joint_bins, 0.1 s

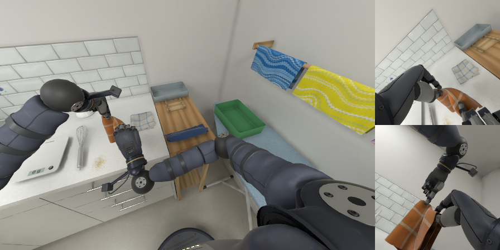R joints 56 9 -97 100 120 89 -84, 540 98 1117, 97 15 -21, 21 3 98, 0, tips 15 38 125, 17 52 126, 7 45 63, -10 42 56, -22 42 51. L joints 69 34 -54 110 38 -93 55, 598 132 1151, 17 0 -99, -99 1 -17, 0, tips 13 -37 125, 16 -52 126, 6 -45 63, -10 -43 56, -22 -42 51. Torso joints 780. Base. Head -20 46. Camera 126 -27 1493, 66 -24 -72, -34 -94 0

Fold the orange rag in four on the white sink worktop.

129 131 127 132 129 124 129 1 128 128 128 128 128 128 128 128 128 128 128 128 128 128 128 128 128 128 129 128 126 129 0 128 128 128 128 128 128 128 128 128 128 128 128 128 128 128 128 128 128 128 128 128
